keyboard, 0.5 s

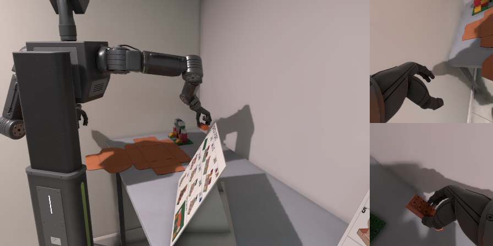R 101 442 1533, 0 100 0, 94 0 33, 27, tips 12 19 104, 20 58 106, 5 58 105, -8 34 48, -18 34 44. L -579 436 1515, 0 100 0, -27 0 -96, 49, tips 13 -8 104, 20 -70 106, 5 -70 105, -8 -34 55, -18 -33 50. Base. Camera 570, 0 27 96, 100 0 0

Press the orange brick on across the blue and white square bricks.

R> a83 r30 w67 q1 x15 ring 0 1 -1 little 0 1 -1
